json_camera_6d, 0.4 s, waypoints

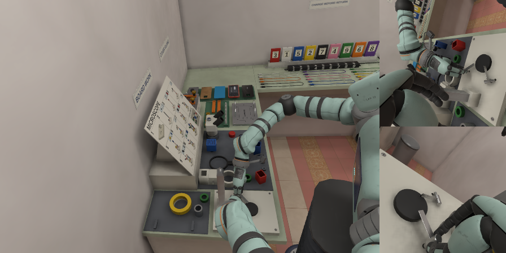R 205 273 963, 14 81 56, -48 55 -68, 3, tips 13 28 104, 14 48 106, 6 37 57. L 117 274 733, -20 65 74, -41 63 -66, 40, tips 13 -13 104, 17 -66 106, 4 -66 105. Base. Camera 1681, -12 -78 -62
{"right": {"position": [0.205, 0.273, 0.963], "rotation": [0.869, 0.171, -0.465, -0.475, 0.554, -0.684], "gripper": 0.003, "thumb": [0.013, 0.028, 0.104], "index": [0.014, 0.048, 0.106], "middle": [0.006, 0.037, 0.057]}, "left": {"position": [0.117, 0.274, 0.733], "rotation": [0.888, 0.437, -0.143, -0.415, 0.625, -0.661], "gripper": 0.040, "thumb": [0.013, -0.013, 0.104], "index": [0.017, -0.066, 0.106], "middle": [0.004, -0.066, 0.105]}, "base": [0.000, 0.000, 0.000]}

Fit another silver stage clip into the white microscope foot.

{"right": {"position": [0.206, 0.275, 0.965], "rotation": [0.862, 0.179, -0.474, -0.486, 0.552, -0.678], "gripper": 0.000, "thumb": [0.013, 0.031, 0.103], "index": [0.014, 0.044, 0.104], "middle": [0.005, 0.037, 0.056]}, "left": {"position": [0.117, 0.274, 0.733], "rotation": [0.888, 0.438, -0.143, -0.415, 0.625, -0.662], "gripper": 0.040, "thumb": [0.012, -0.012, 0.105], "index": [0.018, -0.065, 0.106], "middle": [0.004, -0.066, 0.105]}, "base": [0.000, 0.000, 0.000]}
